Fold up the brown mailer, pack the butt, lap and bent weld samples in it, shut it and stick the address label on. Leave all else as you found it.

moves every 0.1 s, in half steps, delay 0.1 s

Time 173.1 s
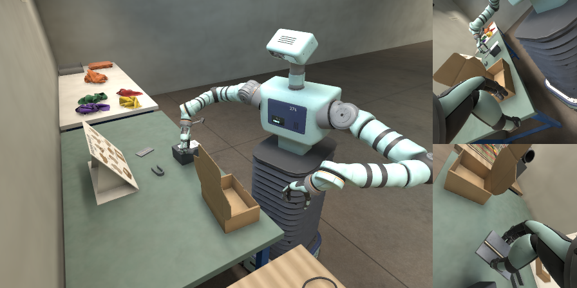C530 R456669527499600501479501402038t512513605i518563605m503564605e493626615 L563659416500600500571500430048t513491604i517430605m503430605e650616402

R574494429498490499500
R577492428498498499500
R577492428498504499500e460522447
R576492430496510498500e463538437
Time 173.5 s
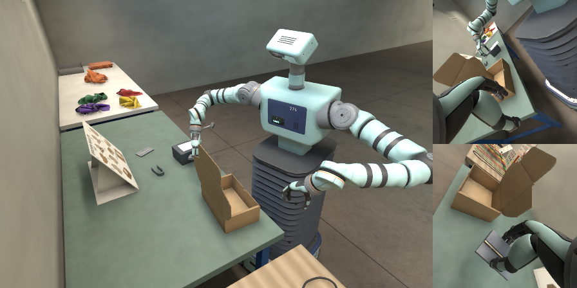C530 R471669511499600501485501401038t513513605i518563605m503564605e485628607 L563659416500600500571500430048t513491604i517430605m503430605e650616402

R574490433496514498500e466544428
R564492439498516499500e470546420
R554492445498520499500e476546417
R545494454498526499500
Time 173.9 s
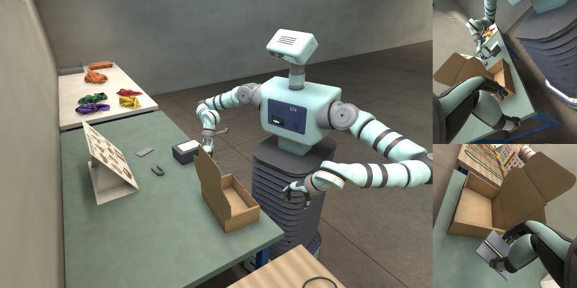C530 R487668494499600501471500404038t513513605i518563605m503564605e476640587 L563659416500600500571500430048t513491604i517430605m503430605e650616402

R535494460498532499500
R527494462498534499500
R523494465498536499500
R522494467500536500500
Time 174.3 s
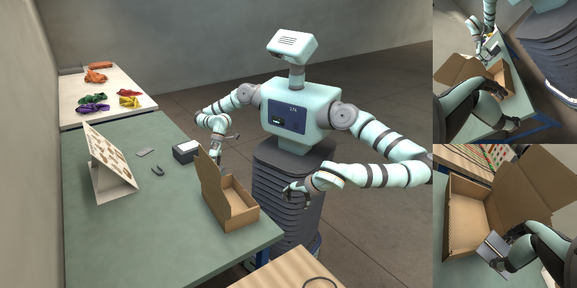C530 R492668486500600500451500413038t513513605i518563605m503564605e474646574 L563659416500600500571500430048t513491604i517430605m503430605e650616402

R524496468500536500500
R522496467500538500500e502512415
R521496468500538500500e504504416
R521496468500536500500e501490417
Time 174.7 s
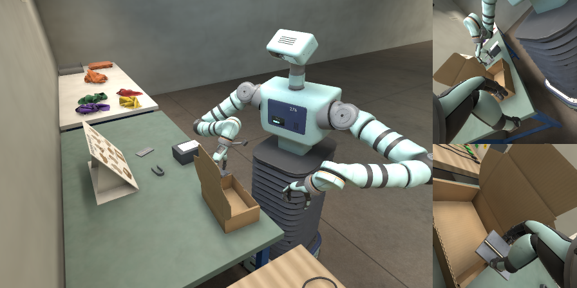C530 R497668478500600500428500430038t513513605i518563605m503564605e474650555 L563659416500600500571500430048t513491604i517430605m503430605e650616402

R522496467500536500500t503532490e485456413
R522494467498534499500e471422410
R520494472498532499500e466386411
R510496485500522500500t502520492i500486496m501490498e473390436
